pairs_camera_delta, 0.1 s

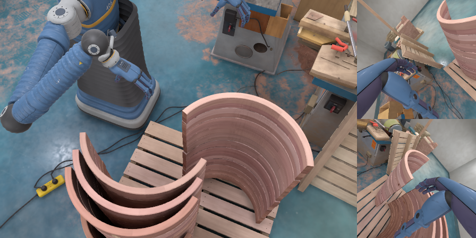R -167 -122 1285, 1 47 88, 92 34 -19, 116, tips 15 -27 139, 23 111 142, 6 111 142, -11 111 137. L 208 -424 1474, 1 47 88, -92 -33 19, 116, tips 15 27 139, 23 -111 142, 6 -111 142, -10 -112 137. Camera 2172, -1 -47 -88

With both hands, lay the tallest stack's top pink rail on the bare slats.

R: position x=+0 y=+0 z=+0 | L: position x=+0 y=-1 z=+0
